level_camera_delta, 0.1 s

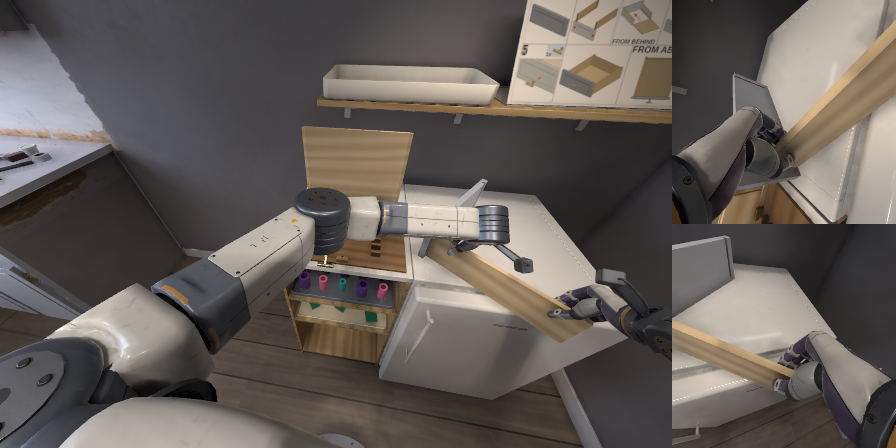R 502 496 250, -26 93 26, 73 1 68, 12, tips 15 31 125, 21 57 125, 4 57 125, -13 58 122, -28 56 110. L 336 495 428, -22 95 23, -74 -1 -68, 11, tips 15 -33 124, 20 -59 126, 4 -59 125, -13 -60 121, -28 -57 109. Base. Head 22 43. Camera 576, 0 68 73, 100 0 0

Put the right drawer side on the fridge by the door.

R499500500500500500519t500491499i500512500m500511500r501509500l500514500 L500500500500500500519t500510500i500489500m500490500r500490500l500489500 B500500500
